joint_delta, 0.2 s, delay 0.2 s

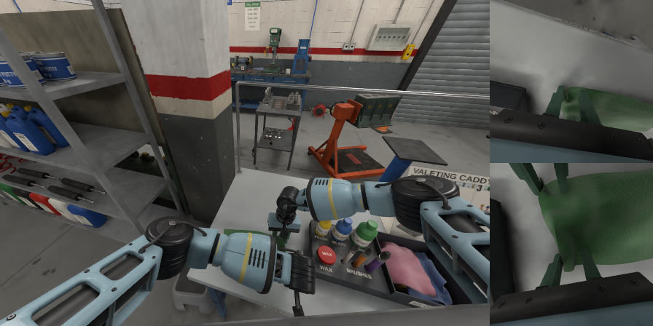R joints 84 30 -113 86 -91 62 -117, 414 -160 815, -15 6 -99, 11 99 4, 34. L joints 68 -12 -107 84 44 -79 91, 295 -153 815, 29 -6 -95, 28 96 3, 29. Torso joints 518. Base. Camera 96 -4 1455, 79 -4 -61, -5 -100 0

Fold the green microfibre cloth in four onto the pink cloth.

R498492501493502499500490 L500510499505499501500492 B500500500
